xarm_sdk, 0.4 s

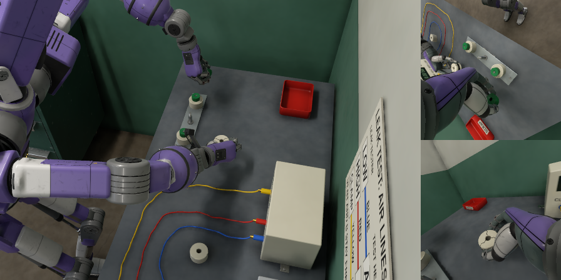R 571 198 856, -10 75 -65, 99 13 0, 43, tips 15 17 124, 24 75 125, 6 76 125, -10 42 56. L 503 457 927, 56 45 -70, 8 80 59, 21, tips 15 -28 124, 24 -64 125, 6 -64 125, -10 -43 56. Base. Camera 590 -684 1937, -4 64 -77, 100 7 0
right.set_servo_cartesian([571.1, 198.0, 855.9, -179.9, -49.3, 97.3])
right.set_gripper_position(383)
right.move_thumb(14.7, 17.1, 124.2)
right.move_index(23.8, 75.1, 125.2)
right.move_middle(6.4, 75.8, 124.7)
right.move_ring(-10.0, 42.2, 56.0)
left.set_servo_cartesian([502.9, 457.1, 926.6, 139.8, 24.3, 155.2])
left.set_gripper_position(184)
left.move_thumb(15.4, -28.4, 124.0)
left.move_index(24.2, -64.0, 125.3)
left.move_middle(6.0, -64.3, 124.7)
left.move_ring(-9.8, -42.9, 55.7)
base.move(0.0, 0.0, 0.0)

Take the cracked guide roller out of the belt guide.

right.set_servo_cartesian([574.0, 194.4, 822.3, -179.9, -49.3, 96.8])
right.set_gripper_position(255)
right.move_thumb(17.1, 39.1, 119.2)
right.move_index(22.6, 63.6, 123.1)
right.move_middle(6.1, 65.1, 121.8)
right.move_ring(-10.0, 43.2, 56.0)
left.set_servo_cartesian([502.7, 457.5, 926.6, 139.8, 24.3, 155.2])
left.set_gripper_position(55)
left.move_thumb(16.4, -55.4, 114.0)
left.move_index(21.5, -49.0, 120.3)
left.move_middle(6.0, -53.3, 119.8)
left.move_ring(-9.8, -42.9, 55.6)
base.move(-0.1, 0.1, 0.0)
